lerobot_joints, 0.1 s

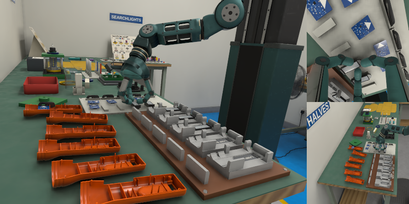R joints 30 -9 88 40 -65 103, 338 -73 9, 0 0 -100, -82 -57 0, 20, tips 0 -20 136, 14 8 135, -16 9 137. Torso joints 839. Base. Camera 537 634 225, -35 -90 -27, -94 34 8
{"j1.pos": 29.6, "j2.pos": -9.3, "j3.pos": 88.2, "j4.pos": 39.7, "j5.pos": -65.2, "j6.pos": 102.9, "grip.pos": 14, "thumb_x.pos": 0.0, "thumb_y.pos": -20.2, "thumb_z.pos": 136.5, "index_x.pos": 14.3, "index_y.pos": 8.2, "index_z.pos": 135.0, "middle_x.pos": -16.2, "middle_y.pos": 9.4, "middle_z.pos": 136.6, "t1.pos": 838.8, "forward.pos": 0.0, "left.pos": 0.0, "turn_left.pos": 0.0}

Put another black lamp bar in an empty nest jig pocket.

{"j1.pos": 29.6, "j2.pos": -9.9, "j3.pos": 91.0, "j4.pos": 39.1, "j5.pos": -66.9, "j6.pos": 104.4, "grip.pos": 1, "thumb_x.pos": 0.0, "thumb_y.pos": -13.2, "thumb_z.pos": 132.4, "index_x.pos": 7.7, "index_y.pos": 4.7, "index_z.pos": 131.0, "middle_x.pos": -8.0, "middle_y.pos": 4.5, "middle_z.pos": 131.1, "t1.pos": 838.9, "forward.pos": 0.0, "left.pos": 0.0, "turn_left.pos": 0.0}
